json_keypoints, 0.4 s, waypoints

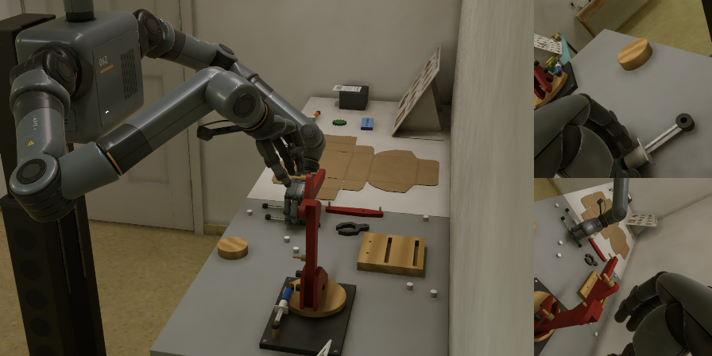R 571 -193 382, 42 0 -91, 7 100 4, 38, tips 17 20 124, 26 74 125, 6 74 125, -13 40 66. L 470 310 22, 0 0 -100, 11 99 0, 22, tips 17 -28 123, 25 -66 125, 6 -67 124, -13 -40 67. Base. Camera 839 -1365 907, -24 88 -41, 97 25 -1
{"right": {"points": [519.9, -193.7, 491.0, 568.8, -222.0, 381.2, 572.9, -164.5, 383.4], "thumb": [17.1, 19.7, 123.7], "index": [26.0, 73.6, 124.6], "middle": [5.6, 74.0, 124.9], "ring": [-13.1, 40.4, 66.4]}, "left": {"points": [469.9, 310.5, 142.4, 471.8, 331.2, 22.3, 467.3, 289.2, 22.4], "thumb": [16.9, -27.8, 123.1], "index": [25.3, -66.5, 124.7], "middle": [5.6, -66.7, 124.4], "ring": [-13.1, -40.3, 66.6]}, "base": [0.0, 0.0, 0.000]}

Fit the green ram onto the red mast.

{"right": {"points": [519.7, -193.8, 491.1, 568.6, -222.2, 381.3, 572.7, -164.3, 383.5], "thumb": [17.2, 19.7, 123.7], "ring": [-13.2, 40.3, 66.4]}, "left": {"points": [468.3, 310.4, 137.5, 470.4, 331.7, 17.5, 465.9, 289.1, 17.5], "thumb": [16.9, -26.9, 124.0], "index": [25.3, -66.8, 124.1], "middle": [5.6, -66.8, 125.2], "ring": [-13.1, -40.3, 67.4]}, "base": [0.0, 0.0, 0.001]}
